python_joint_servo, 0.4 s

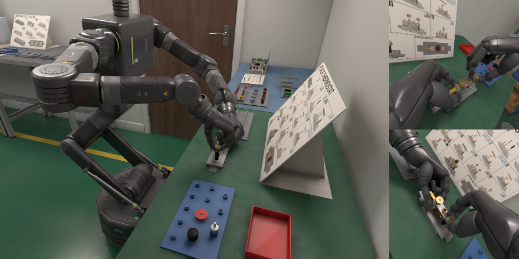R joints 82 71 -83 102 83 -49 3, 510 -326 68, 0 0 -100, 88 48 0, 13, tips 14 31 125, 24 59 126, 6 60 126, -10 40 66, -21 39 59. L joints 67 -1 -83 61 91 -17 41, 513 -266 34, -31 -82 -47, -93 36 0, 5, tips 15 -32 124, 15 -61 125, 7 -44 65, -10 -42 57, -21 -41 52. Torso joints 253. Base. Camera 628 -962 491, -25 83 -50, 95 30 1
right.servo_j([1.430, 1.235, -1.448, 1.780, 1.453, -0.861, 0.053])
right.gripper.move(0.013)
right.move_thumb(0.014, 0.031, 0.125)
right.move_index(0.024, 0.059, 0.126)
right.move_middle(0.006, 0.060, 0.126)
right.move_ring(-0.010, 0.040, 0.066)
right.move_little(-0.021, 0.039, 0.059)
left.servo_j([1.164, -0.021, -1.452, 1.058, 1.591, -0.290, 0.717])
left.gripper.move(0.005)
left.move_thumb(0.015, -0.032, 0.124)
left.move_index(0.015, -0.061, 0.125)
left.move_middle(0.007, -0.044, 0.065)
left.move_ring(-0.010, -0.042, 0.057)
left.move_little(-0.021, -0.041, 0.052)
torso.move(0.253)
base.move(0.000, 0.000, 0.000)

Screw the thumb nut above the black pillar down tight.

right.servo_j([1.413, 1.169, -1.440, 1.950, 0.895, -1.183, 1.090])
right.gripper.move(0.000)
right.move_thumb(0.016, 0.043, 0.122)
right.move_index(0.023, 0.054, 0.125)
right.move_middle(0.006, 0.058, 0.124)
right.move_ring(-0.009, 0.040, 0.061)
right.move_little(-0.020, 0.039, 0.055)
left.servo_j([1.162, -0.022, -1.447, 1.054, 1.600, -0.296, 0.704])
left.gripper.move(0.000)
left.move_thumb(0.016, -0.040, 0.122)
left.move_index(0.016, -0.055, 0.123)
left.move_ring(-0.010, -0.043, 0.057)
